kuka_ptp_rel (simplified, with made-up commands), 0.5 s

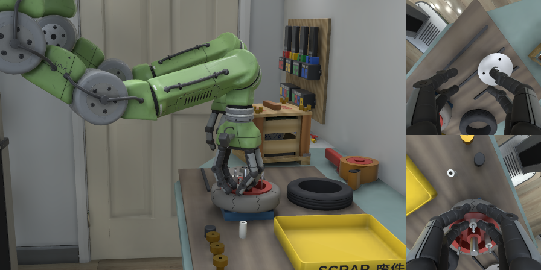R joints -20 -12 55 60 134 129 5, 466 -53 90, -1 1 -100, -86 51 1, 10, tips 19 -12 147, 18 14 147, -18 14 147, -18 -16 146. L joints 4 -10 51 69 55 -142 -85, 486 227 119, 0 1 -100, 72 70 0, 58, tips 18 37 147, 18 -37 147, -18 -36 146, -18 36 147. Torso joints 825. Base. Camera 275 -1089 442, 11 97 -22, 99 -11 1

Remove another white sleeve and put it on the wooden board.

R: GRIP(0.0)
R: SET_thumb({thumb_x 0.0, thumb_y 5.8, thumb_z 0.0})
R: SET_index({index_x 0.0, index_y -6.7, index_z -0.8})
R: SET_middle({middle_x 0.0, middle_y -1.3, middle_z -0.6})
R: SET_ring({ring_x 0.0, ring_y 1.0, ring_z -0.3})
L: GRIP(57.2)
